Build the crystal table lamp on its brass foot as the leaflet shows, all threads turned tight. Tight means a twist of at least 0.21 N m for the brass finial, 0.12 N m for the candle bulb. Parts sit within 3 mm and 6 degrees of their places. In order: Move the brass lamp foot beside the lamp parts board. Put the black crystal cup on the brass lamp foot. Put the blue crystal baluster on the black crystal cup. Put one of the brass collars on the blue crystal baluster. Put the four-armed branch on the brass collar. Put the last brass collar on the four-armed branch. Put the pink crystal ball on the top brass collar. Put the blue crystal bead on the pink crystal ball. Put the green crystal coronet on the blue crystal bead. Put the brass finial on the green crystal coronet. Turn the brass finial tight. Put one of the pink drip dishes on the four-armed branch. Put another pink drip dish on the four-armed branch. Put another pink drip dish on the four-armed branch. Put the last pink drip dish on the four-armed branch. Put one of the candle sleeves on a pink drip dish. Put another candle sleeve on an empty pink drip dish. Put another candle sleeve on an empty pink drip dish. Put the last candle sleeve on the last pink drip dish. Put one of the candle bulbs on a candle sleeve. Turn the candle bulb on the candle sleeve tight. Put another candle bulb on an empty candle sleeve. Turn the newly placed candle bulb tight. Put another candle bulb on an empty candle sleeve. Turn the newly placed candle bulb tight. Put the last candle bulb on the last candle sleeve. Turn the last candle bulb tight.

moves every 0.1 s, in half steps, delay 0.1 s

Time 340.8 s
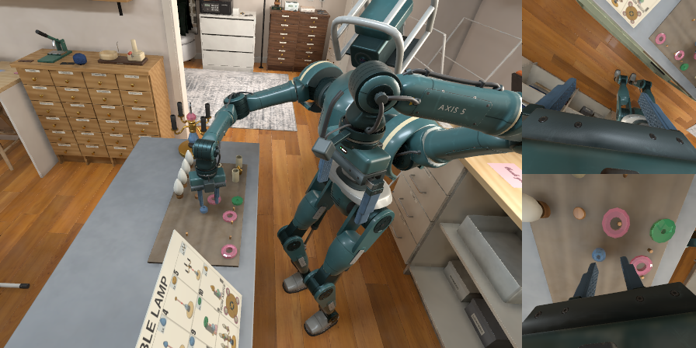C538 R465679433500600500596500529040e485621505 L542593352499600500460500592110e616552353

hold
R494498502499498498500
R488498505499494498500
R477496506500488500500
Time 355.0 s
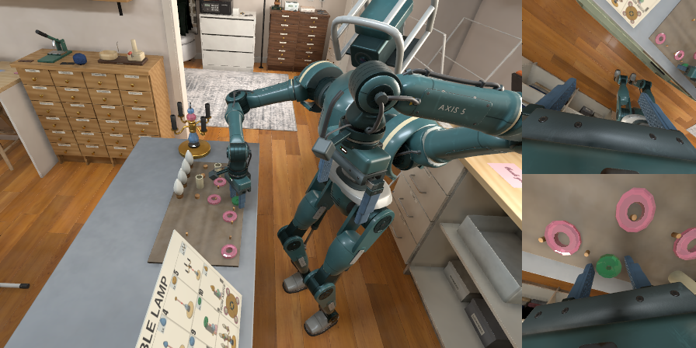C538 R489689447500600500447500585045e485625521 L542593352499600500460499592110e617552353

R500500500500500500460
R500500500500500500490
R500500500500500500490
R500500500500500500490
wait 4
R500490500
R500480500
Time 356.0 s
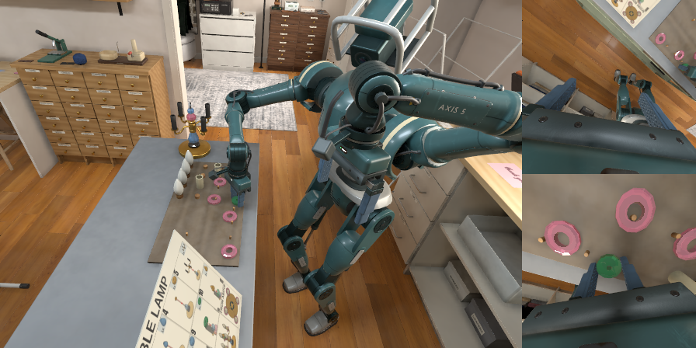C538 R489689447500600500447500585040e485625521 L542593352499600500460499592110e617552353

R500460500
R498444504
R488430520500502500500
R478426539
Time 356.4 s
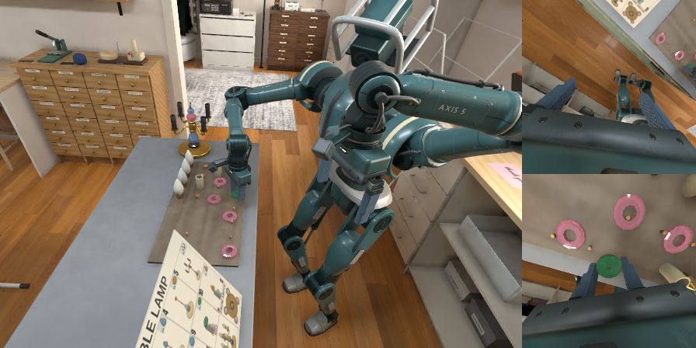C538 R488678449500600500448500585040e484620524 L542593352499600500460499592110e617552353

R466430562500504500500
R457438577502508499500
R452444584502508499500e513462578
R451444585500508500500e518460578
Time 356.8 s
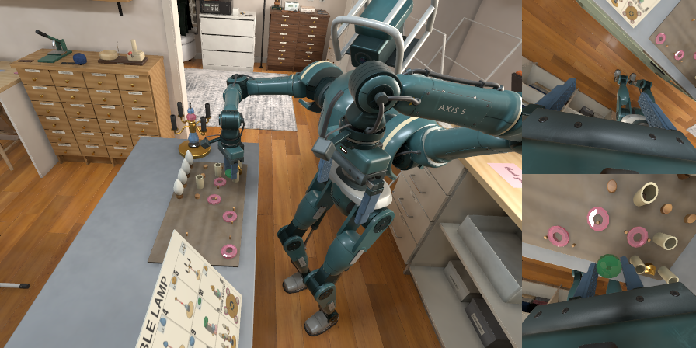C538 R479664464500600500452500588040e485612538 L542593352499600500460499592110e617552353

R452444586500508500500
R452444586500508500500
R452444584502508499500
R452444584502508499500
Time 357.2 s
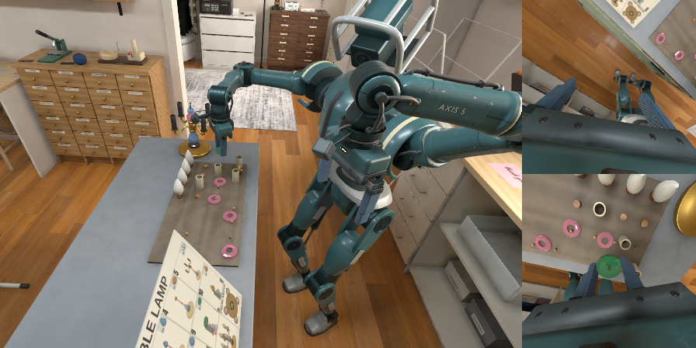C538 R469652482500600500457500590040e490606553 L542593352499600500460499592110e617552353

R451446585500506500500
R449448586501506502500
R449448586501508502500
R451450588500508500500
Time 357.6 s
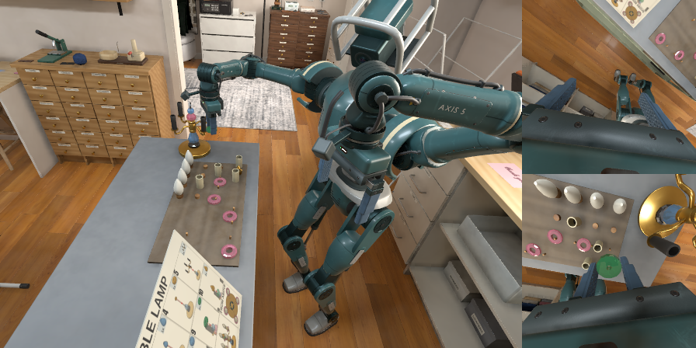C538 R458641500500600500462500592040e496602563 L542593352499600500460499592110e617552353

R449454589500508500500
R449456589501508502500
R449462589501508502500
R451466585500508500500
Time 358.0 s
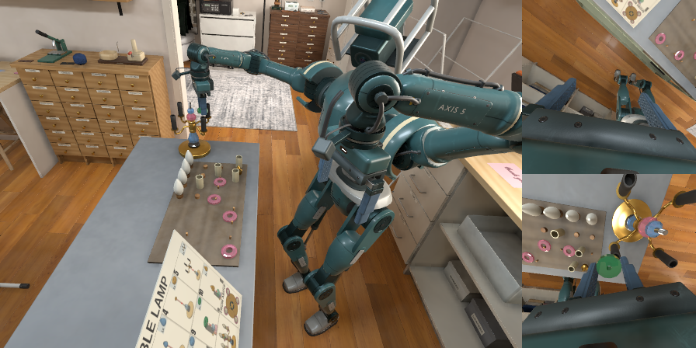C538 R448631519500600500467500594040e500600567 L542593352499600500460499592110e617552353

R459476573502508499500
R466482557
R477488538501502502500
R485492523501502502500
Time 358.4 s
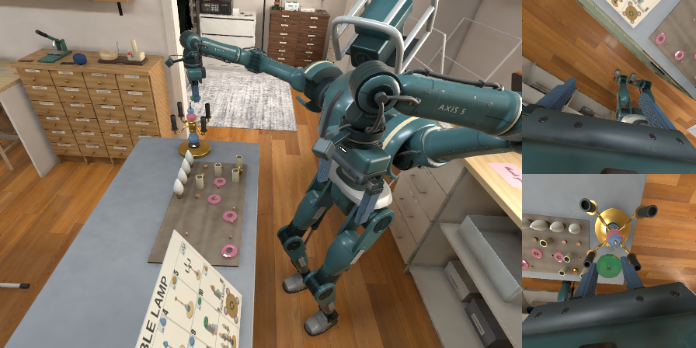C538 R441627531500600500471500596040e501598568 L542593352499600500460499592110e617552353

hold
hold
R500500500
hold
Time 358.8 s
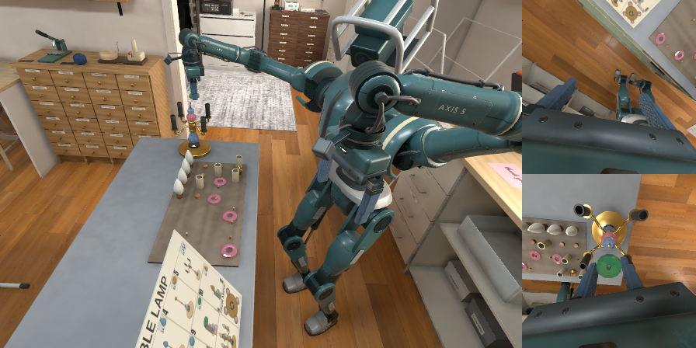C538 R440627533500600500471500596040e500598568 L542593352499600500460499592110e617552353

hold
R494504499
R486508499
R477514498e490496488
R475518498e490496488
R482520500
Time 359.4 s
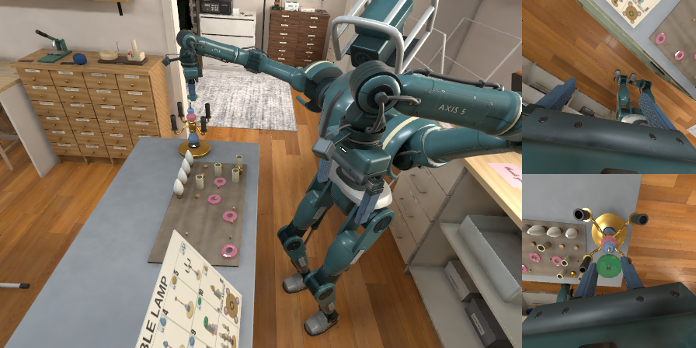C538 R436629532500600500471500596040e499598566 L542593352499600500460499592110e616551353

R492520499
R498518501
R500514500
hold
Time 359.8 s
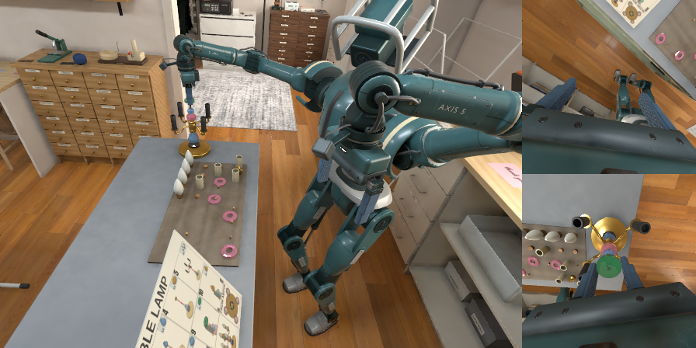C538 R435633532500600501471500596040e499599566 L542593352499600500460499592110e617551353

hold
hold
hold
R500506500
R500512500
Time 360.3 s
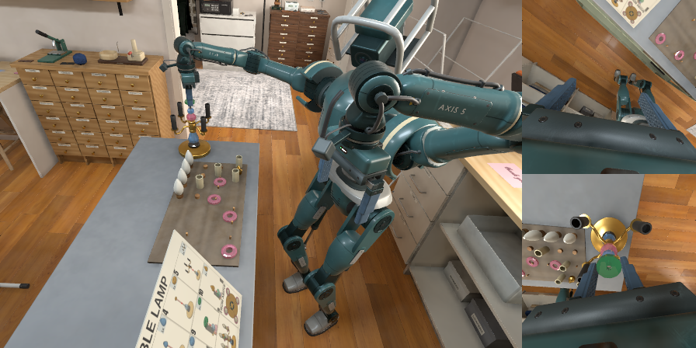C538 R435634532500600500471500596040e499599566 L542593352499600500460499592110e617551353

R500518500
R500520500
R500520500
R500516500
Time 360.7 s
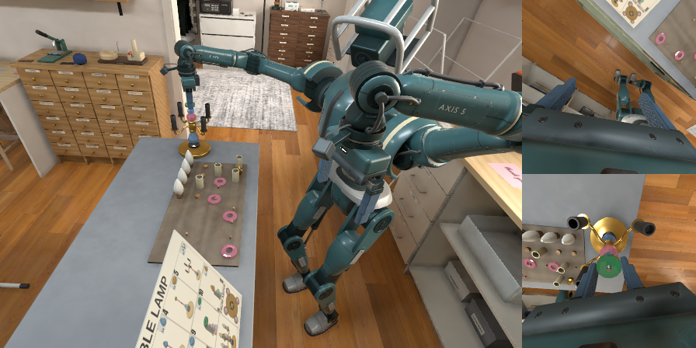C538 R435638532500600501471500596040e499600566 L542593352499600500460499592110e617551353

R500508500
hold
hold
R500502500500500500511
hold
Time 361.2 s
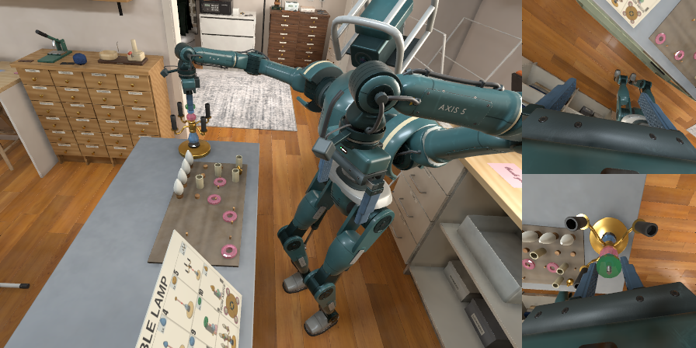C538 R435639532500600501471499596040e499600566 L542593352499600500460499592110e617551353

hold
hold
R500494500
R500486500
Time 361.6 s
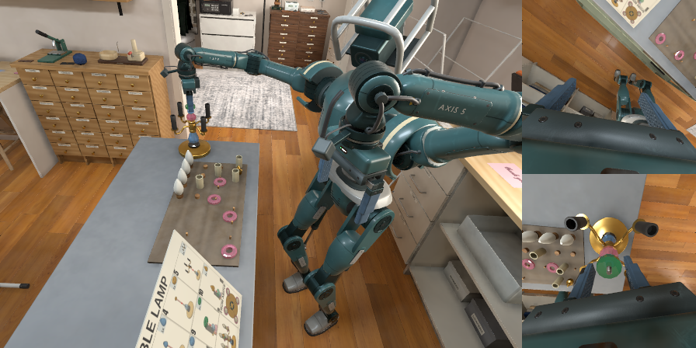C538 R435639532500600501471499596051e499600566 L542593352499600500460499592110e617551353

R500472500
R503456500
R514456501500494500500
R533472502500482500500
